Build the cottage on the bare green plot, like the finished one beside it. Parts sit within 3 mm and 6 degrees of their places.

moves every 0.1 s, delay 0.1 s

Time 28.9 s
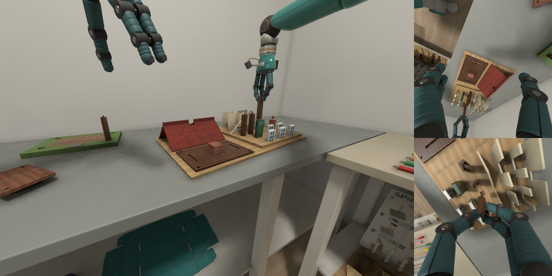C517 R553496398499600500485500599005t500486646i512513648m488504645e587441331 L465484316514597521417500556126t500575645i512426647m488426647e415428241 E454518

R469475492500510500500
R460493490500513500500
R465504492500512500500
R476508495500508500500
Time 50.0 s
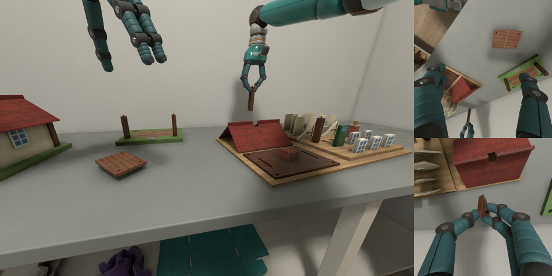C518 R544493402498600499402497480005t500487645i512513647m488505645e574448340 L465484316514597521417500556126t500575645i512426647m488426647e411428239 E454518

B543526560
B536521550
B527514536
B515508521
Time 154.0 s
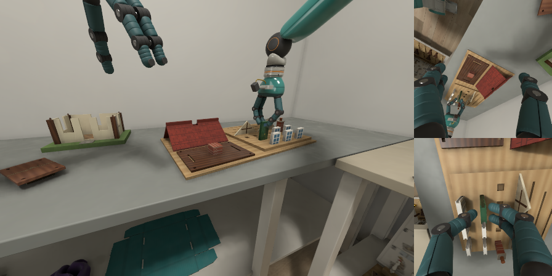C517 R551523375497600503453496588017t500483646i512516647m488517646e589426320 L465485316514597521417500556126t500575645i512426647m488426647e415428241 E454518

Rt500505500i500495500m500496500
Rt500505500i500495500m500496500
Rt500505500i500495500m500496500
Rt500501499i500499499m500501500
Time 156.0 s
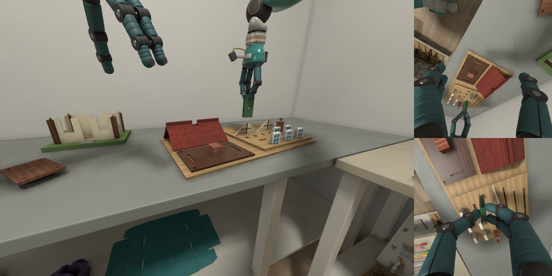C517 R532497379499600505484495599006t500488645i512511647m488512646e586430326 L465485316514597521417500556126t500575645i512426647m488426647e416428241 E454518

R491491503500505501500
R497498501
hold
hold
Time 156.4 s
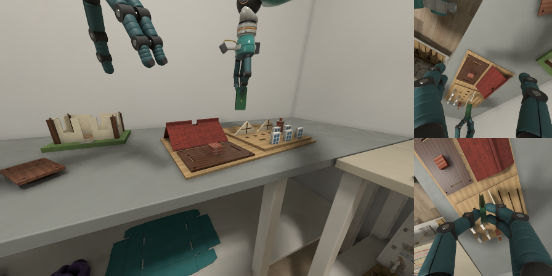C517 R529493380499600505490495599006t500488645i512511647m488512646e585433328 L465485316514597521417500556126t500575645i512426647m488426647e415428241 E454518

hold
hold
B503502503
B512506513
B523511527
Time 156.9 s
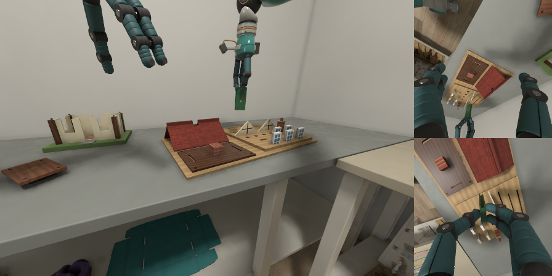C517 R528493380498600505490495599006t500488645i512511647m488512646e584433328 L465485316514597521417500556126t500575645i512426647m488426647e415428241 E454518

R496500501500500499500 B534517541
B543523552
R498500500 B550526560
B553528563
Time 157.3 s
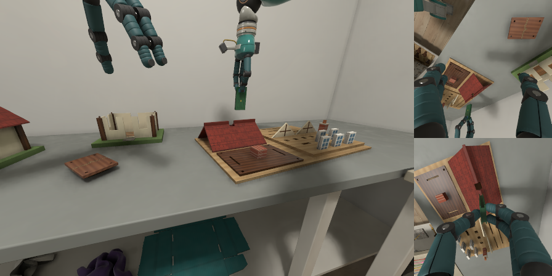C517 R529493380499600505490495599006t500488645i512511647m488512646e585433328 L465485316514597521417500556126t500575645i512426647m488426647e415428241 E454518

B553529564
B551528562
R500499499 B546525556
B539520547
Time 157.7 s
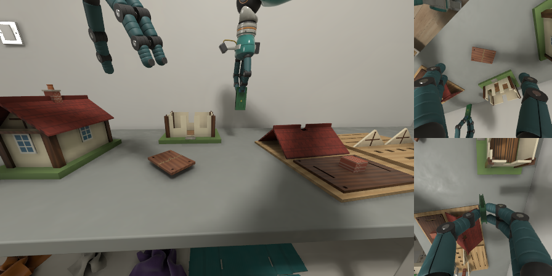C518 R529493380500600505490495599006t500488645i512511647m488512646e586433328 L465485316515597521417500556126t500575645i512426647m488426647e416428241 E454518

B529515535
B517509521
B506503508
hold
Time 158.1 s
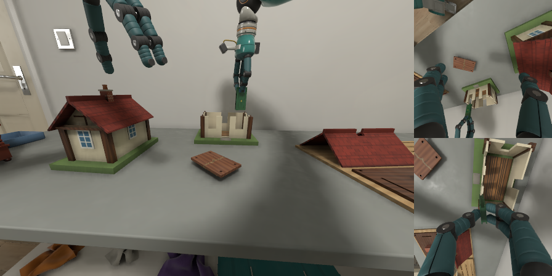C518 R529493380500600505490495599006t500488645i512511647m488512646e586433328 L465485316515597521417501556126t500575645i512426647m488426647e416428241 E454518

hold
hold
hold
hold
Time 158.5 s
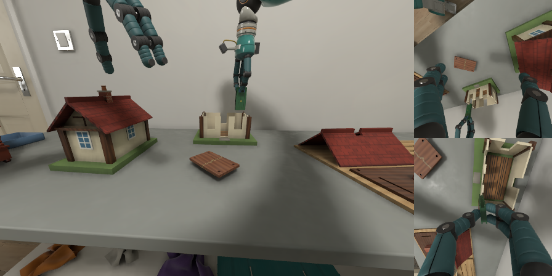C517 R529493380499600505490495599006t500488645i512511647m488512646e586433328 L465485316514597521417500556126t500575645i512426647m488426647e416428241 E454518

hold
R499500500
R493501500500503500500
R486502501500506500500
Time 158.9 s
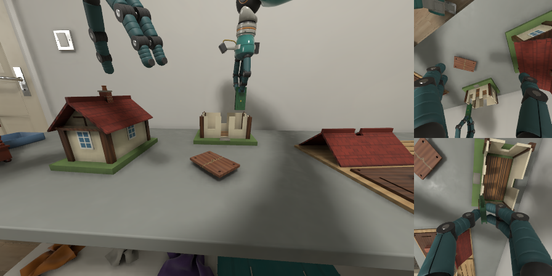C517 R527493380499600505492495600006t500488645i512511647m488512646e585436329 L465485316514597521417500556126t500575645i512426647m488426647e415428241 E454518

R479503503500509500500e490559530
R474504503500512500500e480560530
R474506502501510500500
R483510501501506499500
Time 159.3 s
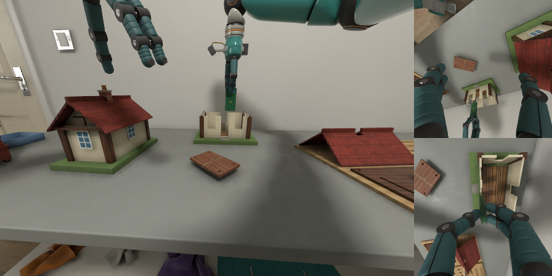C518 R517495381500600505506495600006t500488645i512511647m488512646e579457340 L465485316514597521417500556126t500575645i512426647m488426647e415428241 E454518

R492508500500503499500
hold
R500501500
hold
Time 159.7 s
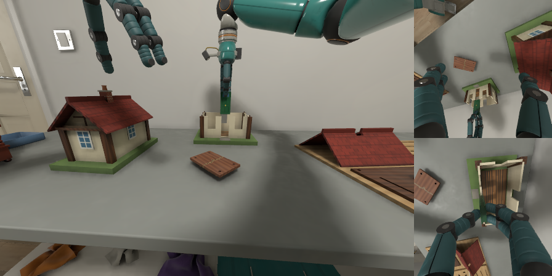C517 R515497381501600505509495599006t500488645i512511647m488512646e576460342 L465485316514597521417500556126t500575645i512426647m488426647e415428241 E454518

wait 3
R501502501
R502504501
R502505501
R500505500
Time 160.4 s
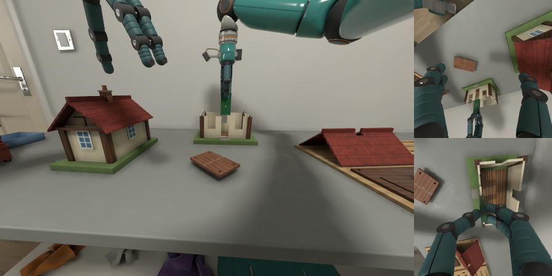C517 R515498381501600505509495599006t500488645i512511647m488512646e577460341 L465485316514597521417500556126t500575645i512426647m488426647e415428241 E454518

R500506500t500506498m500495498
R500505500
R500503500
hold
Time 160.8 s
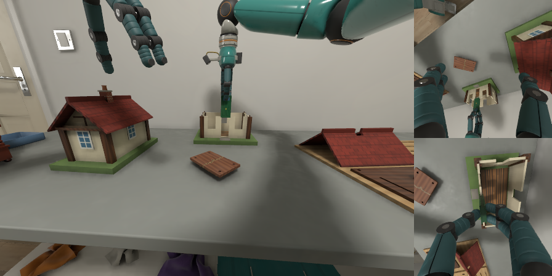C517 R516500381501600505509495599006t500488646i512511647m488512646e578460341 L465485316514597521417500556126t500575645i512426647m488426647e415428241 E454518

hold
hold
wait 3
R500507500
R500514500
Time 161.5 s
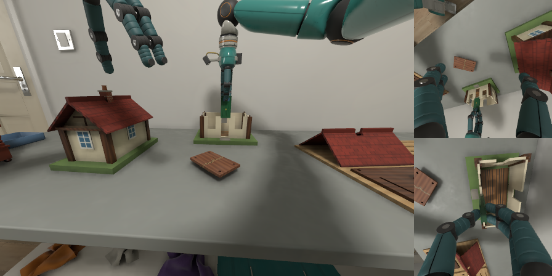C517 R515502381501600505509495599006t500488646i512511647m488512646e578461341 L465485316514597521417500556126t500575645i512426647m488426647e415428241 E454518

R500519500
R500521500
R500522500
R500521501
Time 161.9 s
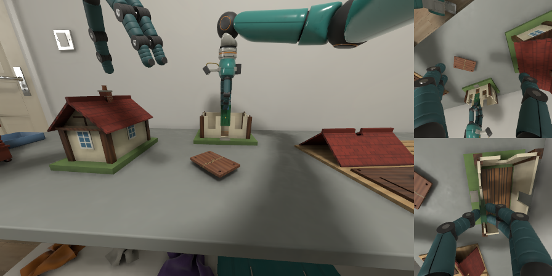C517 R515511381501600505509495599006t500488646i512511647m488512646e579463341 L465485316514597521417500556126t500575645i512426647m488426647e415428241 E454518

R500520501
R500518500
R500513500
R500508500t500504498i500496498m500496498
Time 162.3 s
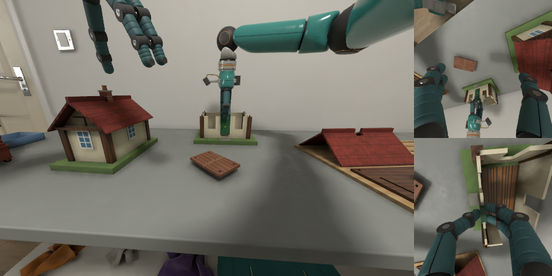C517 R515518381501600505509495599006t500488646i512511647m488512646e579466341 L465485316514597521417500556126t500575645i512426647m488426647e415428241 E454518

R500504500t500501500i500499500m500499500
Rt500499500i500501500m500501500
Rt500498500i500502500m500502500
Rt500497500i500504500m500504500
Rt500496500i500505500m500505500
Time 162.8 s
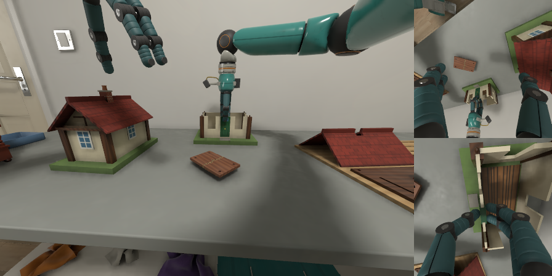C517 R515519381501600505509495599011t500486646i512513647m488514646e580466341 L465485316514597521417500556126t500575645i512426647m488426647e415428241 E454518

Rt500495500
Ri500503500m500502500
hold
hold
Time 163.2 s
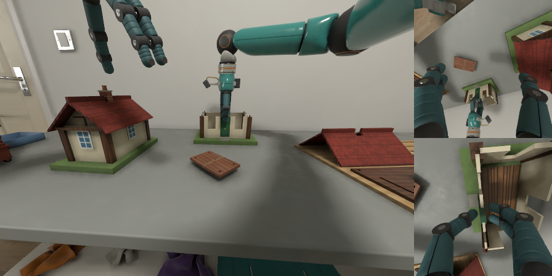C517 R515519381501600505509495599019t500481646i512518647m488518646e580466341 L465485316514597521417500556126t500575645i512426647m488426647e415428241 E454518

hold
hold
R500490500
R502481498500499500500
R510481492500495500500
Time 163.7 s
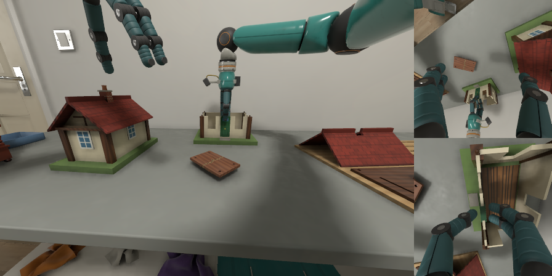C517 R516515381501600505508495600020t500481646i512518647m488518646e580464340 L465485316514597521417500556126t500575645i512426647m488426647e415428241 E454518

R517485484500490500500e520454482
R519489481500488500500
R516496481499489500500e500420470
R515502482499490500500e493438473
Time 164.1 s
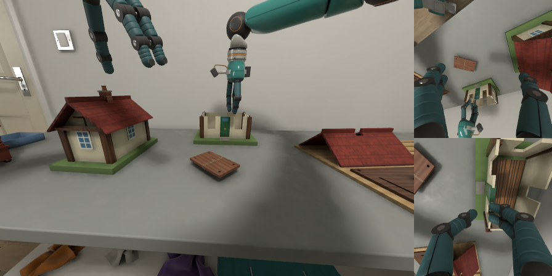C517 R523511373500600505493495600020t500481646i512518647m488518646e584437330 L465485316514597521417500556126t500575645i512426647m488426647e415428241 E454518

R517502484500491500500
R522503481499489500500
R528505475499485500500
R526505475499486500500
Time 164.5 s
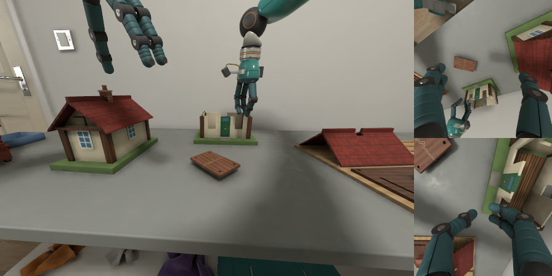C517 R533513364499600505475495597020t500481646i512518647m488518646e585420319 L465485316514597521417500556126t500575645i512426647m488426647e415428241 E454518

R519504481499490500500
R511503490499494500500
hold
hold
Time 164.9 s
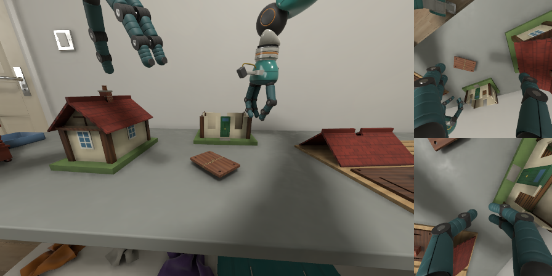C517 R539514359498600504466496594020t500481646i512518647m488518646e586417313 L465485316514597521417500556126t500575645i512426647m488426647e415428241 E454518

R500500500
B497499496
B490496485
B480491470
B470488456
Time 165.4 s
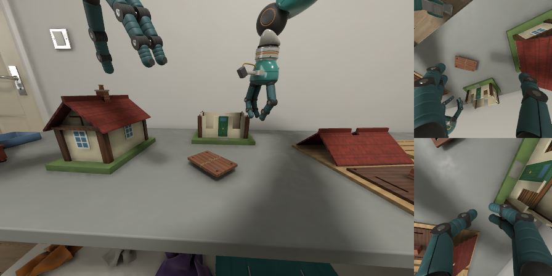C518 R539514359499600503466496594020t500481646i512518647m488518646e590417312 L465485316515597521417501556126t500575645i512426647m488426647e418428242 E454518

B462485445
B457483437
B453482431
B451482428
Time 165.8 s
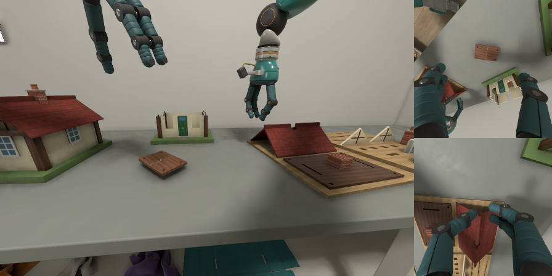C518 R539514359499600503466496594020t500481646i512518647m488518646e592417310 L465485316515597521417500556126t500575645i512426647m488426647e419428243 E454518

B452483429
B455484434
B461485442
B468487451
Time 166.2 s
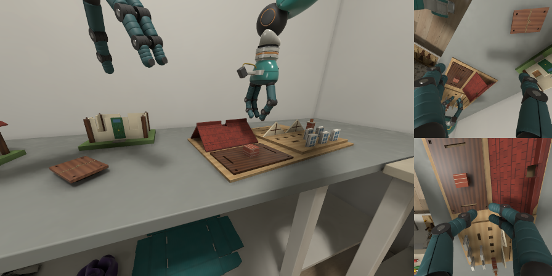C517 R539514359498600504466496594020t500481646i512518647m488518646e590417311 L465485316514597521417500556126t500575645i512426647m488426647e418428243 E454518

B476490463
B485494478
B495498492
hold
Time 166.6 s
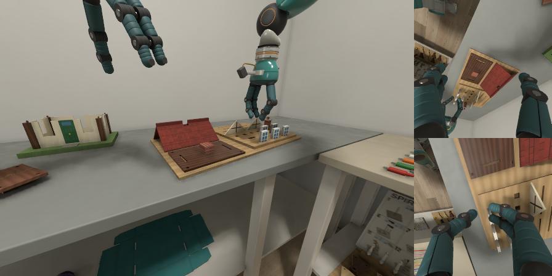C517 R539514359498600504466496594020t500481646i512518647m488518646e586417313 L465485316514597521417500556126t500575645i512426647m488426647e415428241 E454518

hold
hold
hold
hold
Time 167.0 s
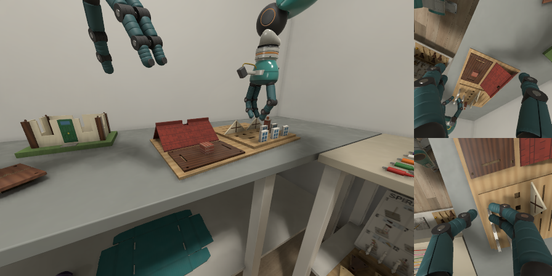C517 R539514359499600504466496594020t500481646i512518647m488518646e586417313 L465485316514597521417500556126t500575645i512426647m488426647e415428241 E454518

R500500500500499500500
hold
R500500500
hold
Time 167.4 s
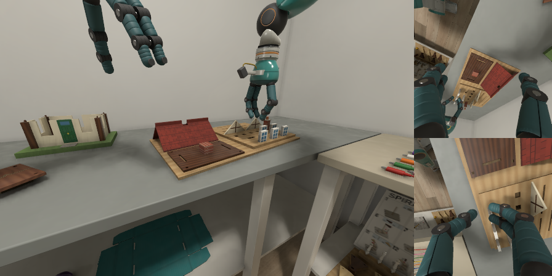C517 R539514359498600504465496594020t500481646i512518647m488518646e586417313 L465485316514597521417500556126t500575645i512426647m488426647e415428241 E454518

R501501501500499500500
R506504506500496500500
R512509513500493500500
R519515521499489500500
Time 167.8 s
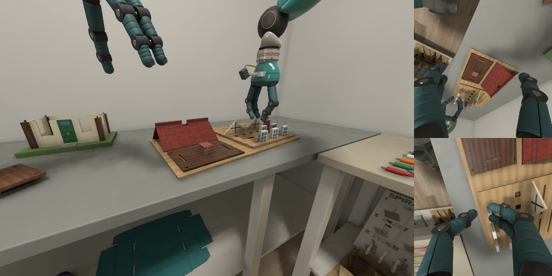C517 R541516362498600504460496591020t500481646i512518647m488518646e587418314 L465485316514597521417500556126t500575645i512426647m488426647e415428241 E454518

R522519525499487500500
R517520519499490500500
R509517510500495500500
R503510503
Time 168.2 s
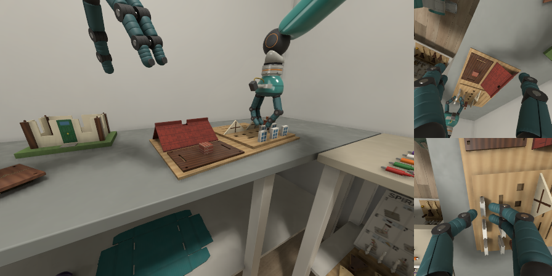C518 R548524370497600502447497585020t500481646i512518647m488518646e588425319 L465485316514597521417500556126t500575645i512426647m488426647e415428241 E454518

hold
hold
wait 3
R500500500500499500500
hold
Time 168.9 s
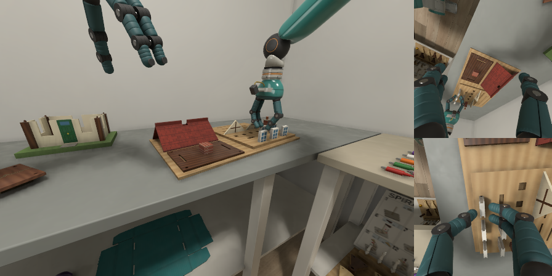C517 R548525370497600502447497585020t500481646i512518647m488518646e588425320 L465485316514597521417500556126t500575645i512426647m488426647e415428241 E454518

hold
R500505500
R501510500
R501512500
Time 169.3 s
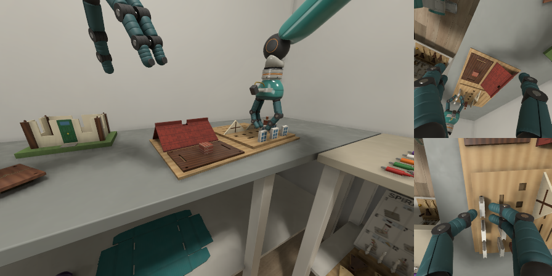C517 R548526370497600502446497584020t500481646i512518647m488518646e588426321 L465485316514597521417500556126t500575645i512426647m488426647e415428241 E454518

R500511500
R500507499
hold
hold
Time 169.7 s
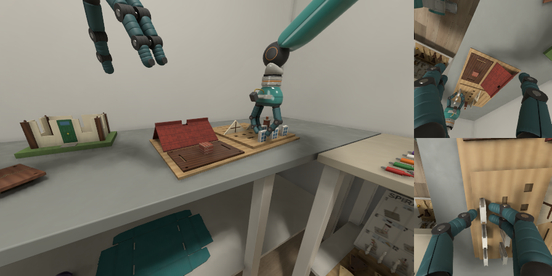C517 R549530370497600502446497584020t500481646i512518647m488518646e588427322 L465485316514597521417500556126t500575645i512426647m488426647e415428241 E454518

Rt500505500i500495500m500496500
Rt500506500
Rt500506500i500495500m500496500
Rt500506500i500494500m500496500
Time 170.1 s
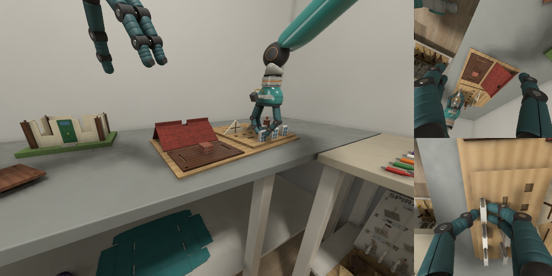C517 R549530370497600502446497584011t500486646i512514647m488514646e588427322 L465485316514597521417500556126t500575645i512426647m488426647e415428241 E454518

Rt500506500i500495500m500496500
Rt500501499i500499499m500495500
Rt500504498i500497498m500498499
Rt500507496i500494497m500496498
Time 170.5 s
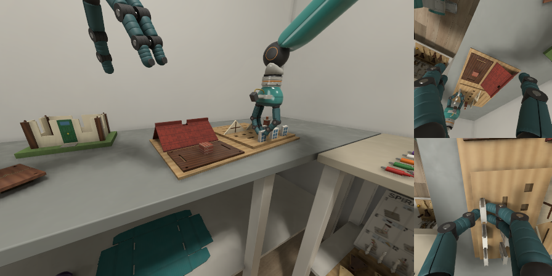C517 R549530370497600502446497584008t500487646i512512647m488512647e588427322 L465485316514597521417500556126t500575645i512426647m488426647e415428241 E454518

Rt500508497
hold
hold
R500495500
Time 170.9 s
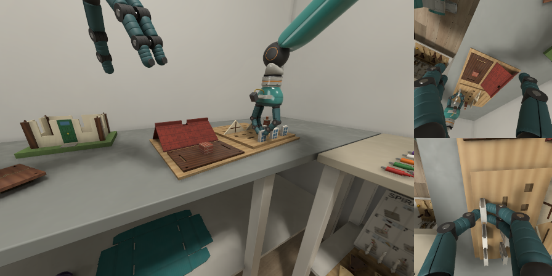C517 R549530370497600502446497584006t500489646i512512646m488513646e588427322 L465485316514597521417500556126t500575645i512426647m488426647e415428241 E454518

R499488501
R497481504500501500500
R494476509500504500500
R487473519500509499500
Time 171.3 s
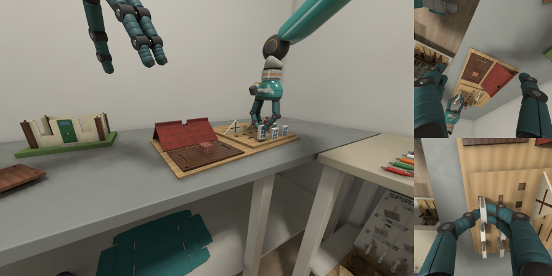C517 R547523372497600502448497586006t500489646i512512646m488513646e588425320 L465485316514597521417500556126t500575645i512426647m488426647e415428241 E454518

R479473528500513500500
R476474533500516500500
R475475534500516500500
R476475534501516500500
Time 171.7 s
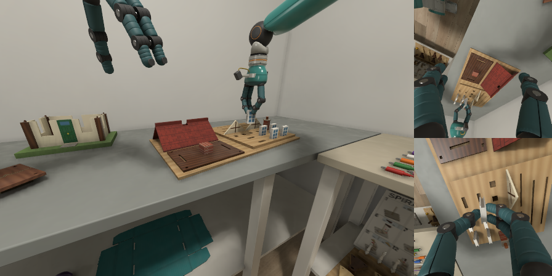C517 R537511385498600502468497595006t500489646i512512646m488513646e587437329 L465485316514597521417500556126t500575645i512426647m488426647e415428241 E454518

R478477532501515500500
R483483524500512500500
R488489515500508500500
R494493508
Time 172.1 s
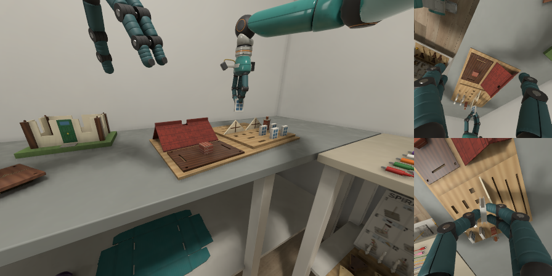C518 R529503396498600503486497599006t500489646i512512646m488513646e580455339 L465485316514597521417500556126t500575645i512426647m488426647e416428241 E454518

R498498502
hold
hold
B501500501
R500500500m500495498 B505502508
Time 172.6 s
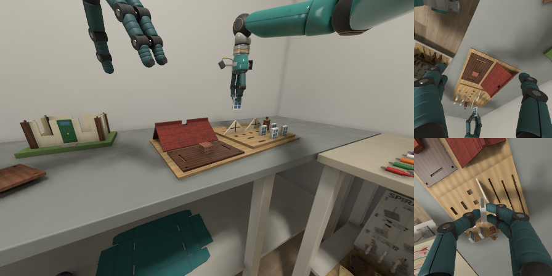C517 R529502397499600503486497599006t500489646i512512646m488513646e579456340 L465485316514597521417500556126t500575645i512426647m488426647e415428241 E454518

B513506520
B523511535
B532516548
B538520559
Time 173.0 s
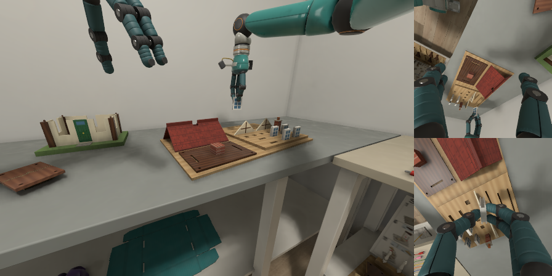C517 R529502397498600503486497599006t500489646i512512646m488513646e573456342 L465485316514597521417500556126t500575645i512426647m488426647e412428240 E454518

B542522566
B545523570
B545524571
B544524569
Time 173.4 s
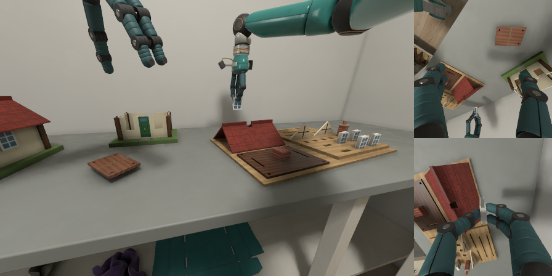C518 R529502397499600503486497599006t500489646i512512646m488513646e572456342 L465485316514597521417500556126t500575645i512426647m488426647e412428239 E454518

B540522564
B535518556
B529514545
B521510532
